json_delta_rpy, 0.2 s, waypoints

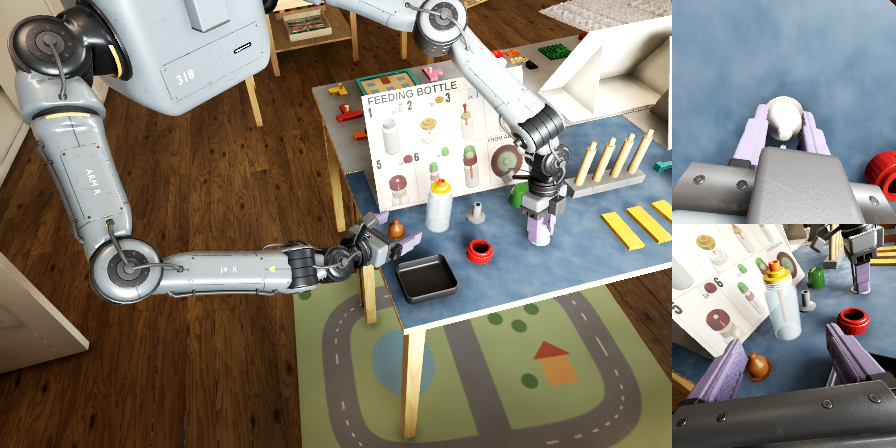R 416 134 870, 8 96 -26, 100 -8 0, 86. L 643 391 779, 20 -6 -98, -26 -97 0, 35. Base. Camera 815 -419 1592, -52 47 -72, 74 67 -9

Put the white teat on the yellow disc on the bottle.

{"right": {"position": {"x": -0.3, "y": -0.1, "z": 0.0}}, "left": {"position": {"x": -5.3, "y": -2.4, "z": 14.0}, "grip": 0.33}, "base": {"forward": 0.0, "left": 0.1, "turn_left": 0.0}}
